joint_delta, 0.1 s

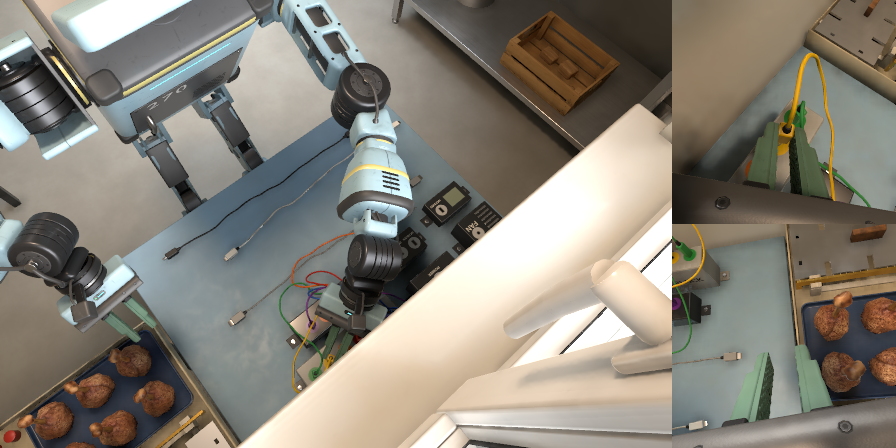R joints 151 80 -115 134 71 -68 53, 475 -335 197, 57 6 -82, 10 -99 0, 22. L joints 111 -2 -83 40 102 -48 -33, 708 -108 125, 30 -65 -70, -91 -41 0, 12. Torso joints 375. Base. Camera 780 -191 991, -28 27 -92, 64 77 3

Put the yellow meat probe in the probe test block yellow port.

R499498500498500501500500 L473488506472495510471488 B500500500
